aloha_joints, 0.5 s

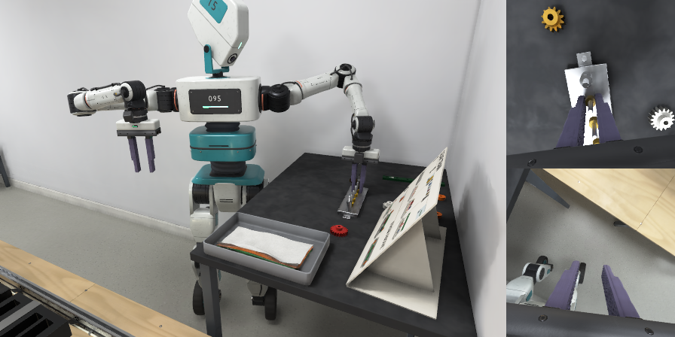R joints 94 51 -80 120 98 -100 67, 382 -204 183, 0 -1 -100, 4 -100 1, 40. L joints 61 122 -92 119 -89 59 -25, 175 554 28, 0 0 -100, 36 93 0, 17. Torso joints 394. Base. Camera 1315 287 538, -93 -12 -35, -11 99 -3
[1.056, 2.135, -1.603, 2.069, -1.550, 1.030, -0.443, 0.13, 1.643, 0.896, -1.401, 2.087, 1.717, -1.749, 1.169, 0.31, 0.394, 0.000, 0.000, 0.000]

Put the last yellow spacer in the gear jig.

[1.056, 2.134, -1.605, 2.069, -1.552, 1.027, -0.442, 0.23, 1.643, 0.896, -1.401, 2.087, 1.718, -1.750, 1.168, 0.31, 0.394, 0.000, 0.000, 0.000]
